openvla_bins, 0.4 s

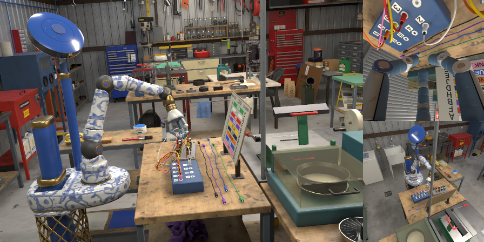R 6 80 1814, 38 91 -16, 88 -30 37, 19, tips 0 -17 146, 15 9 147, -15 9 147. Base. Camera 1685, -7 -96 -27

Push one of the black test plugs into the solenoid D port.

172 163 62 78 63 180 33 128 128 128 128 128 128 128 128 128 128 128 128
